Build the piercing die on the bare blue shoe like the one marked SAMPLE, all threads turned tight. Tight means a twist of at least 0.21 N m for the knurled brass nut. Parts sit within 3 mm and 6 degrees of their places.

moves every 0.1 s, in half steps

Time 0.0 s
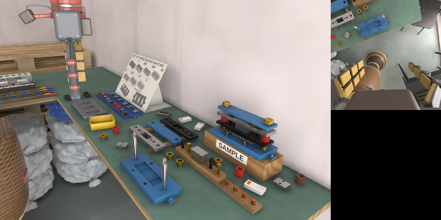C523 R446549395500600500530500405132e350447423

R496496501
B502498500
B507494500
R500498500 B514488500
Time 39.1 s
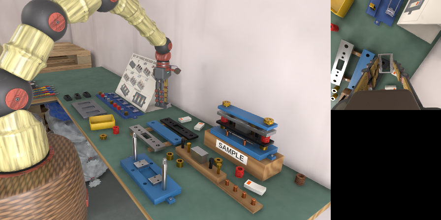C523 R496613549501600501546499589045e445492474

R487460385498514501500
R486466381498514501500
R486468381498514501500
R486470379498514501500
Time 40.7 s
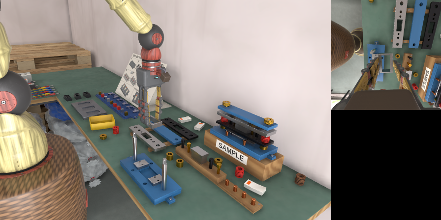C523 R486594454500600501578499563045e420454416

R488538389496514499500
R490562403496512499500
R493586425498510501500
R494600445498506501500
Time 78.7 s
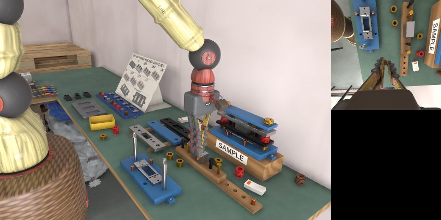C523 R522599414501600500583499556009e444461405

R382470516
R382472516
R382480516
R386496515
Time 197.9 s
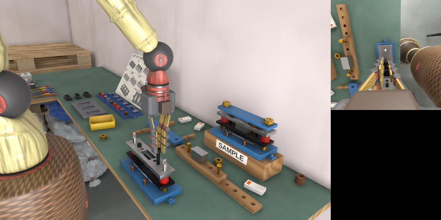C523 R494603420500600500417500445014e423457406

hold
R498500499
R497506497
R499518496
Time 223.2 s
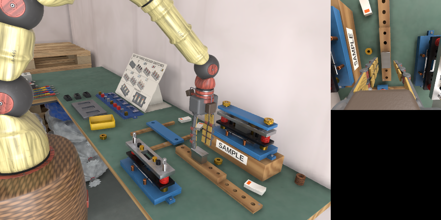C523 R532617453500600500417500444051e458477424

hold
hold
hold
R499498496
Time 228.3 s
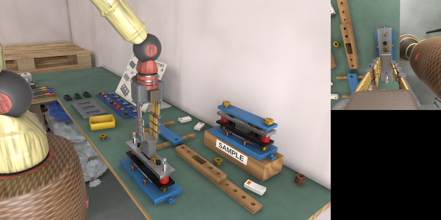C523 R485599433500600500417500444034e414456407

hold
R501494496
R503496495
R501502496
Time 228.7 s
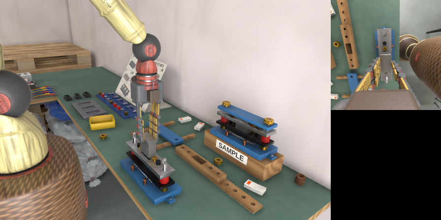C523 R485599433500600500417500444034e415456407

R499506496
R497508497
R497506497
R499504496
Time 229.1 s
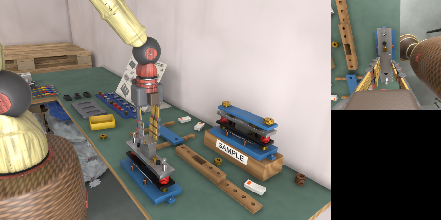C523 R485602433500600500417500444034e416456408

hold
hold
R499492496499500498500
hold
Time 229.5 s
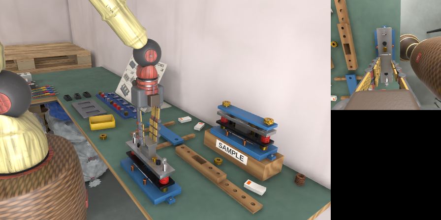C523 R485602433500600501417500444034e417457408

hold
R499496496
R499500496
R499512496
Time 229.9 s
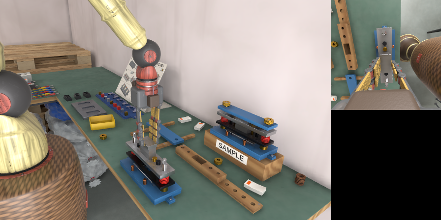C523 R485603433500600501417500444034e417457408

R499524498
R499536498
R499538496
R499530496
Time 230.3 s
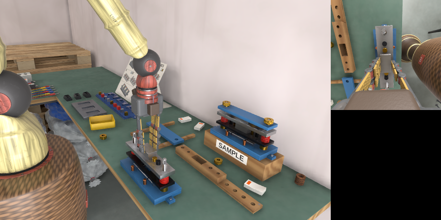C523 R485611433500600500417500444034e423460410

R499516496
R498504494
Re500512500
hold
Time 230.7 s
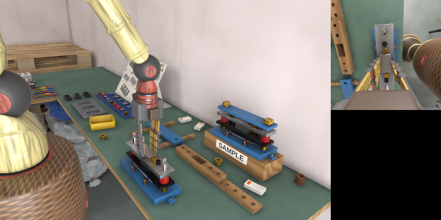C523 R485614433500600500417500444034e425461411

hold
hold
R499500496500500500510
R499498496500500500508
hold
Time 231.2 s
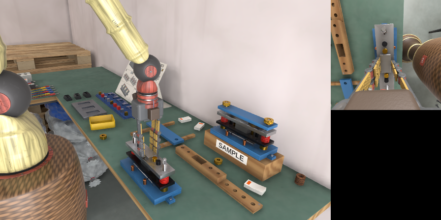C523 R485614433500600500417500444034e425461411

R498496494
hold
hold
R496498499
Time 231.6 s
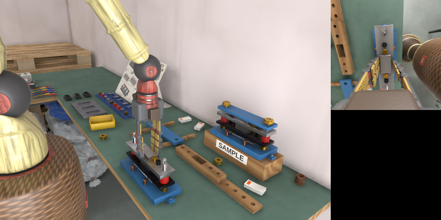C523 R485613433500600500417500444044e424461411

hold
hold
hold
hold
R498476501
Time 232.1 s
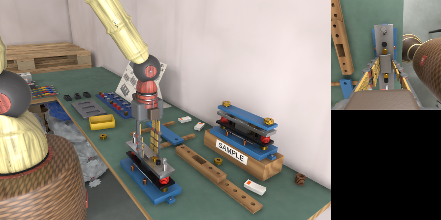C523 R485614433500600500417500444042e424461411

R500454508500500500528
R505434532
R507434558500500500500
R515450587
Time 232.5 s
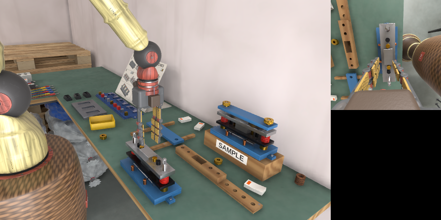C523 R486603439501600500417501444044e419458410

R518474605
R519496615
R520508617
R519516613
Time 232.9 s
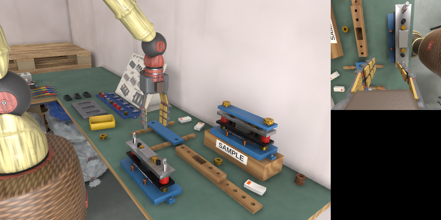C523 R490601462500600499417500444070e425460420

R518522611
R518526611
R518530611
R517534610
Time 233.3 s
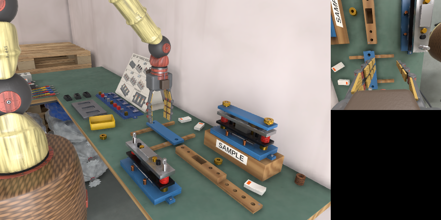C523 R494606485500600499417499444070e434467434

R517538608
R516546606
R517552599
R513562580
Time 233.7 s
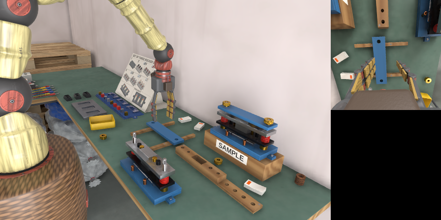C523 R497615506500600499417499444070e442477449

R510564557
R506554527504502499500
R503538510
R499518498
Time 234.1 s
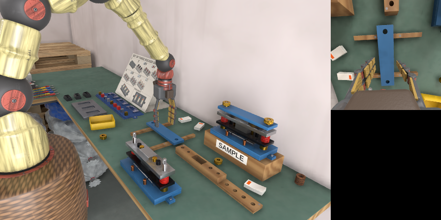C523 R498627515500600499417499445070e446486457

hold
hold
hold
R498516494
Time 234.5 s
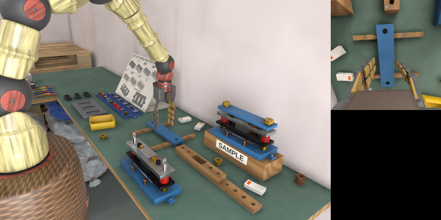C523 R498628515500600500417500445070e446486457

R497532490
R497540488
R498530494
R497516497
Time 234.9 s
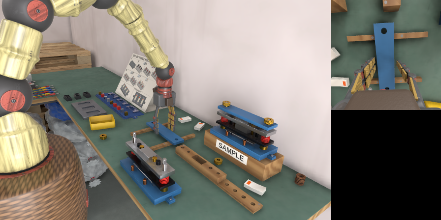C523 R498635513500600500417500445070e448490458

hold
R499496498
R499496496500498500474
hold
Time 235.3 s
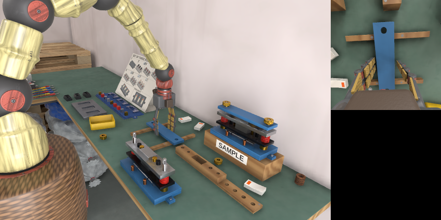C523 R498636513500600500417500444070e449490459

hold
hold
hold
hold
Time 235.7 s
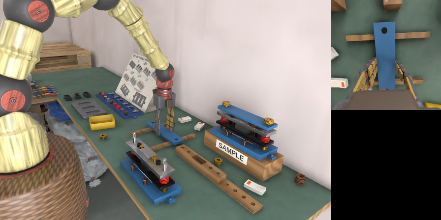C523 R498636514500600500417500444056e449490459

hold
hold
hold
hold
R497476497
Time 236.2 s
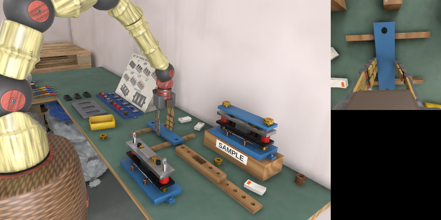C523 R498636513500600500417500444056e449490459

R497454490
R497420474
R492398452
R487392427
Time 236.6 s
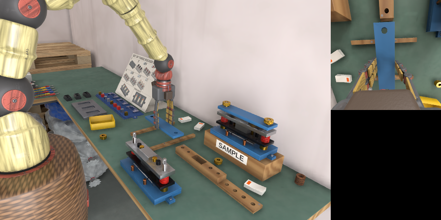C523 R497623507500600500417500444056e444482452

R484406411
R483424401
R482440395
R483446392
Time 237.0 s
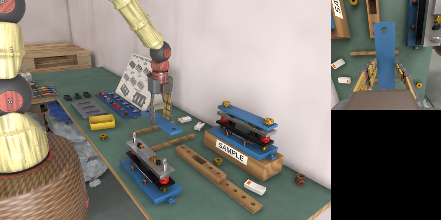C523 R494610487500600501417501444056e436469437

R482450389
R481454387
R481458385
R481460385
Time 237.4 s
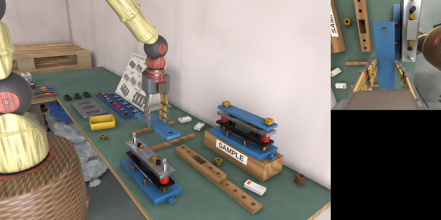C523 R490602465500600501417501444056e427461423

R481462385
R481466385
R481472387
R483486399
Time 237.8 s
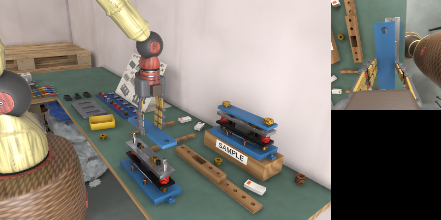C523 R486598442500600501417501444056e417456411

R486500417
R493512448
R499518475
R502510493
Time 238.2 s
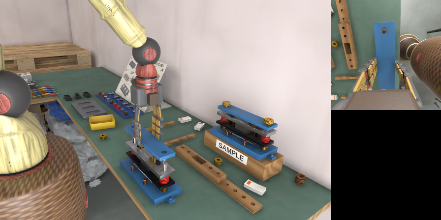C523 R485602433500600500417500444056e416456408

Re502512501
hold
hold
hold
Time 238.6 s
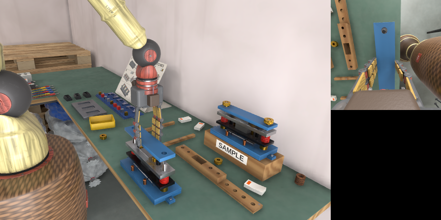C523 R485603433500600500417500444056e416457408

R499494498
R499498498
R499504498
R499504498
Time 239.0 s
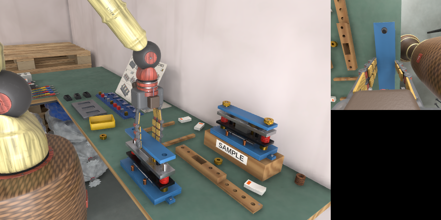C523 R485605433500600500417500444056e417458408

R499506496
R499504496
R497506497
R498506499
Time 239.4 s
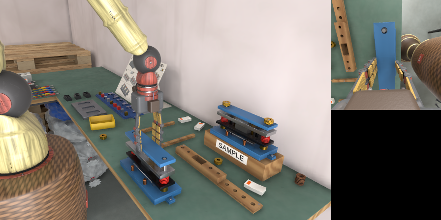C523 R485608433500600500417500444056e420459409

R498506499
R499506498
R499506496
R497506497
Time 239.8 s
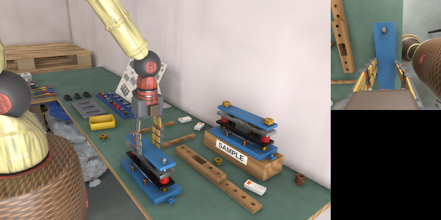C523 R485611433500600500417500444056e422460410

R497500497
hold
hold
R499498496500500500510
R499498496500500500508
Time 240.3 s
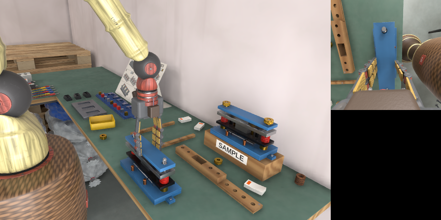C523 R485612433500600500417500444056e423460410

hold
hold
hold
hold
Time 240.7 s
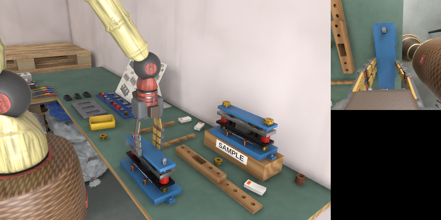C523 R485612433500600500417500444063e423461410

R498496499
hold
hold
hold
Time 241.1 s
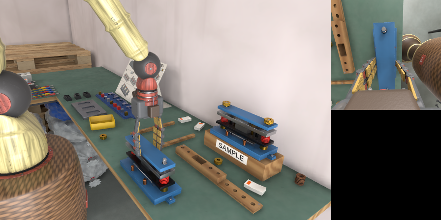C523 R485612433500600500417500444064e423460410

R498478499
R493456504500496500485
R481432520499488498500
R463428538500478500500
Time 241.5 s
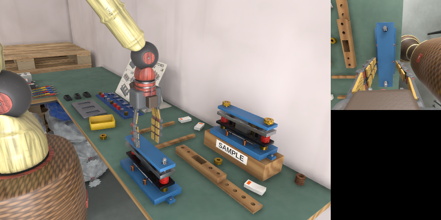C523 R483603436501600500420501440064e417458409

R448444563500466500500
R434472580501458502500
R428498590501452502500
R427512592501450502500
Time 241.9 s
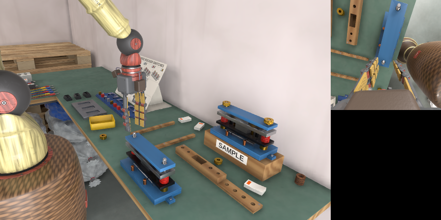C523 R470598452501600499441500419049e408455409

R424520591501450504500
R424520589503452503500
R424520589503452503500
R424520591502450501500
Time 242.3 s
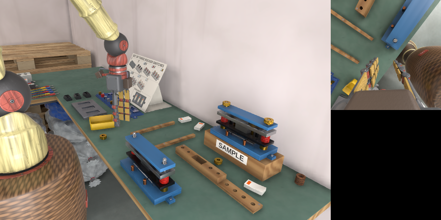C523 R455602471501600499472499404049e408456415

R424522591502450501500
R426526590502452501500
R428534588503454503500
R430540587503454503500
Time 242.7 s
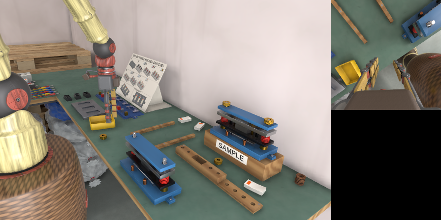C523 R441608489501600499505499400049e409459426

R432552580503456503500
R438562574502460501500
R452572556502468501500
R467574537502478501500
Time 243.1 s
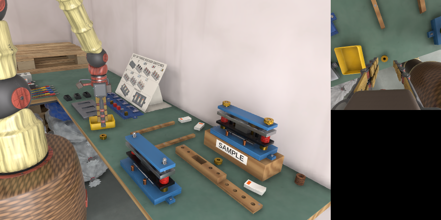C523 R430621503500600499530499405049e410466442

R484562515
R495542504
R499520498
hold
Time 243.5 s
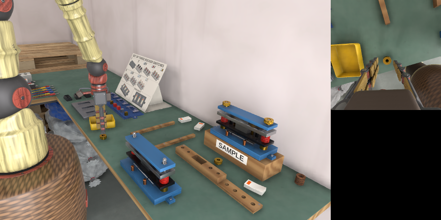C523 R429629504500600500532500405049e411472449

R498498499
hold
hold
R500514492
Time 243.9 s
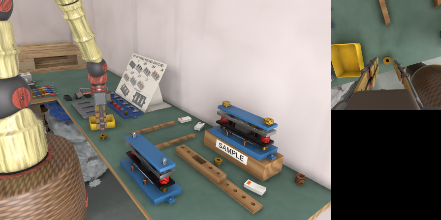C523 R428629504500600500532500405049e411472449

R502530487500498500500
R503538489
R501530496
R498518499
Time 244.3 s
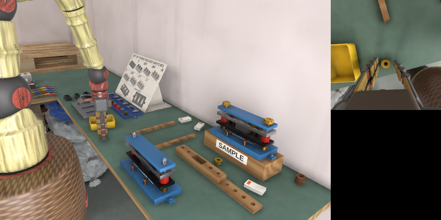C523 R429637503500600500533500406049e413475453

R497504497502500499500
hold
R499496496500500500471
R499498498500500500500
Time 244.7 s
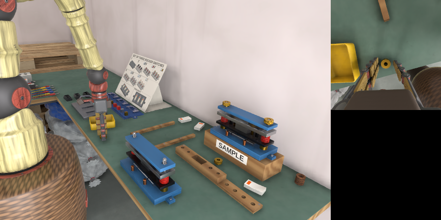C523 R429637503500600500533500406049e413476454

R499498498
hold
hold
hold
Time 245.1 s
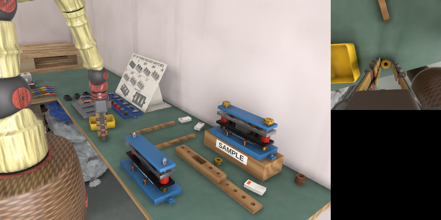C523 R429637503500600500533500405031e413476454

hold
hold
hold
hold
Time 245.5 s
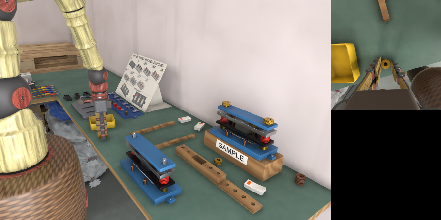C523 R429637503500600500533500405030e413476454

R501478496
R504458491
R516432477500496500500
R531420462500492500500
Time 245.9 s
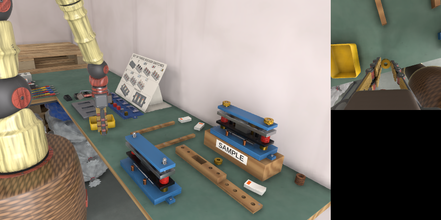C523 R431628500500600501534501406030e412472448

R543416448500490500500
R550422435498488501500
R556428429498486499500
R560434426498486499500
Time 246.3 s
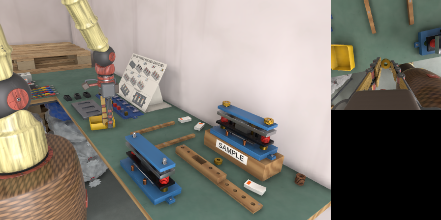C523 R442614488499600501542501409030e411462432

R562438426499486498500
R561442424498484499500
R562444421498484499500
R564446421498484499500
